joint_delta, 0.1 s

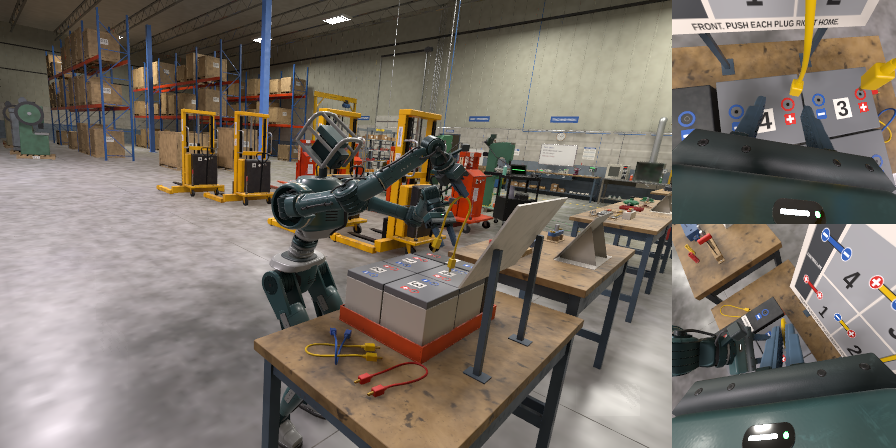R joints 104 13 -57 52 89 -83 -13, 630 -21 525, 40 59 -70, 82 -57 0, 6. L joints 75 22 -55 93 56 -85 25, 587 34 330, 54 -33 -77, -54 -84 -2, 50. Torso joints 377. Base. Camera 951 -1307 665, -53 82 -22, 83 55 7

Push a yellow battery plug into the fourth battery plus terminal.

R494481501487501511482494 L500493498490495508497500 B500500500
